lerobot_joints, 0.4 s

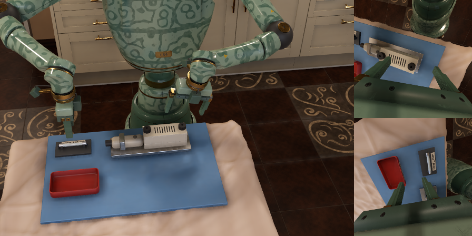R joints 79 59 -88 100 108 -96 -19, 461 -333 940, 0 -1 -100, -100 2 0, 46. L joints 67 26 -81 101 106 -96 -78, 393 37 915, -15 -24 -96, -4 97 -24, 110. Torso joints 377. Base. Camera 1635 -178 1949, -75 11 -65, 15 99 0
{"right_j1.pos": 78.8, "right_j2.pos": 59.5, "right_j3.pos": -88.0, "right_j4.pos": 100.0, "right_j5.pos": 108.0, "right_j6.pos": -95.6, "right_j7.pos": -18.6, "right_grip.pos": 42, "left_j1.pos": 66.8, "left_j2.pos": 26.5, "left_j3.pos": -80.8, "left_j4.pos": 101.1, "left_j5.pos": 106.5, "left_j6.pos": -96.0, "left_j7.pos": -78.3, "left_grip.pos": 100, "t1.pos": 377.2, "forward.pos": 0.0, "left.pos": 0.0, "turn_left.pos": 0.0}

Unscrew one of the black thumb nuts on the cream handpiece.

{"right_j1.pos": 78.8, "right_j2.pos": 59.5, "right_j3.pos": -88.0, "right_j4.pos": 99.9, "right_j5.pos": 108.0, "right_j6.pos": -95.6, "right_j7.pos": -18.7, "right_grip.pos": 42, "left_j1.pos": 79.8, "left_j2.pos": 19.3, "left_j3.pos": -95.7, "left_j4.pos": 99.1, "left_j5.pos": 105.8, "left_j6.pos": -94.1, "left_j7.pos": -98.3, "left_grip.pos": 100, "t1.pos": 377.3, "forward.pos": 0.0, "left.pos": 0.1, "turn_left.pos": 0.0}
